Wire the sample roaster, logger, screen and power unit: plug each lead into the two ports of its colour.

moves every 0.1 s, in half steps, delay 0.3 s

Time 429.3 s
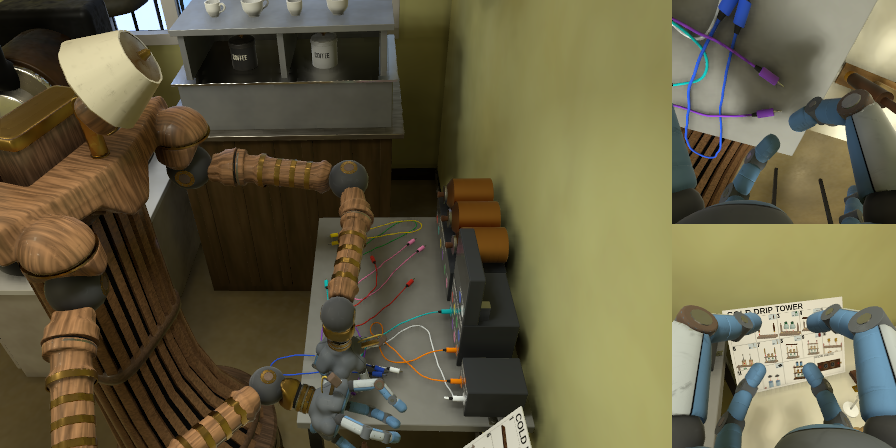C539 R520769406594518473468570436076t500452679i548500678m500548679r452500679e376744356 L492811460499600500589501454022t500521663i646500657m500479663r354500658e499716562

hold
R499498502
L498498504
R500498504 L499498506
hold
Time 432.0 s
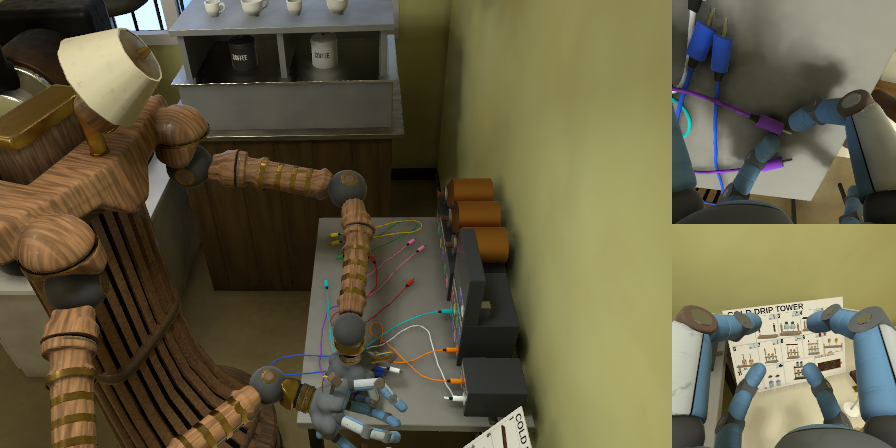C539 R520769406594518473468570436076t500452679i548500678m500548679r452500679e376744357 L499829465500600500582500442022t500521663i646500657m500479663r354500658e498726564

Lt500495500m500505500
Lt500495500m500505500
Lt500495500m500505500
Lt500495500m500506500
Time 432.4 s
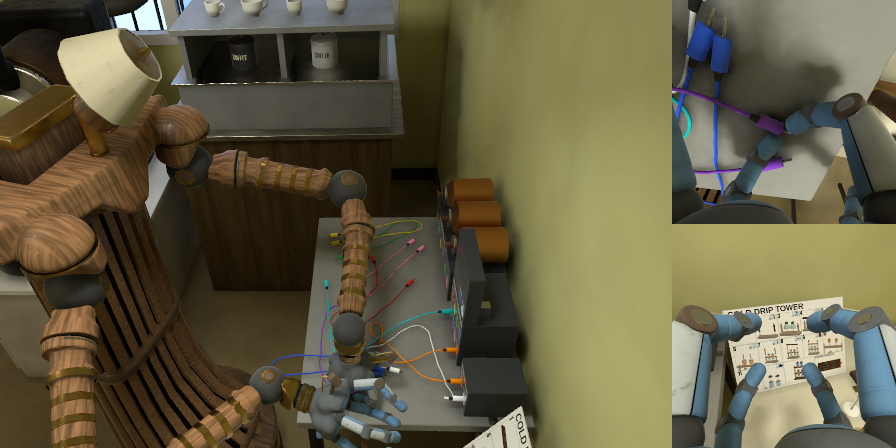C539 R520769406594518473468570436076t500452679i548500678m500548679r452500679e376744357 L499829465500600500582500442012t500516663i646500657m500484663r354500658e498726564

Lt500496497i498500501m500507495r501500501
Lt500490490i493500506m500517484r505500504
Lt500484483i492500506m500526473r507500506
Lt500486489i492500506m500521482r508500506
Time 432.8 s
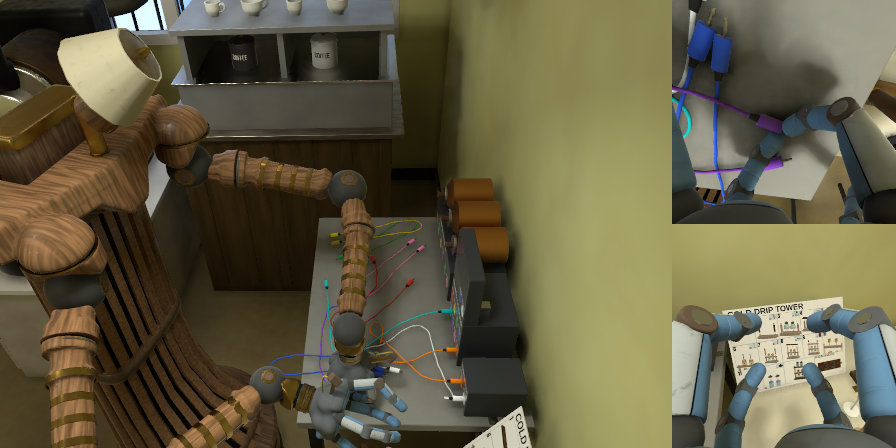C539 R520769406594518473468570436076t500452679i548500678m500548679r452500679e376744357 L499829465500600500582500442004t500511664i646500657m500488665r354500658e498726564

Lt500490493i492500506m500516488r508500506
Li492500505r508500506
Li492500505r508500505
L497496501i492500505m500516486r508500505
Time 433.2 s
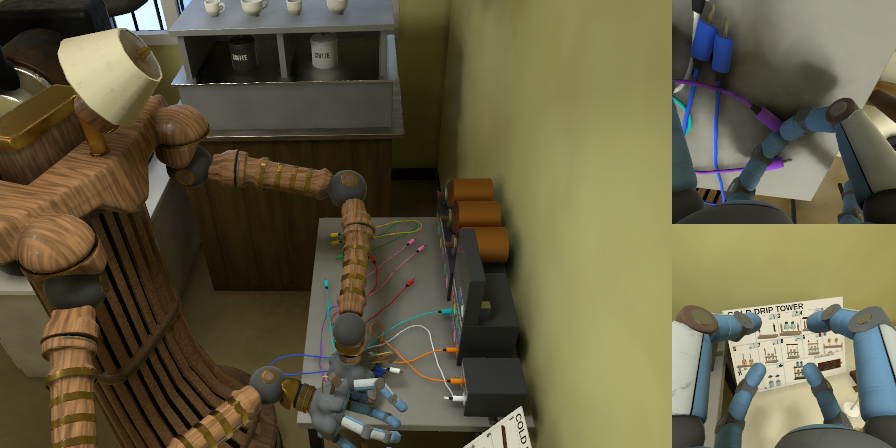C539 R520769406594518473468570436076t500452679i548500678m500548679r452500679e376744357 L499829465500600500582500442000t500508661i637500664m500492661r362500664e498726564

L497494501t500488489i492500505m500519482r508500505
L499488502t500485487i493500504m500523478r508500505
L498480504t500484486i493500504m500524476r509500505
L499470506t500486487i493500504m500523478r507500504
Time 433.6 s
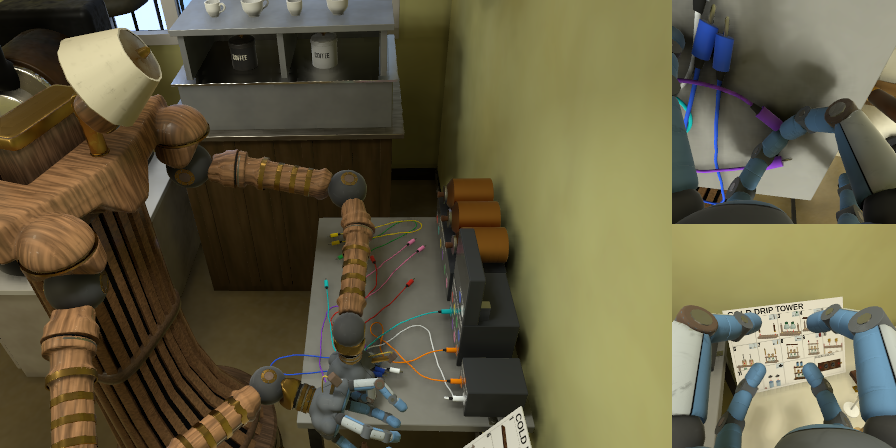C539 R520769406594518473468570436076t500452679i548500678m500548679r452500679e376744357 L499829465500600500582500442000t500508661i629500669m500492661r371500670e498726564

L499460506t500489491i493500504m500518484r506500503
L504450517500490500500t500491492i493500503m500516486r504500502
L512444533497472501500i494500503e506470537
L518448549497454503500t500489491i497500502m500518484e505472559
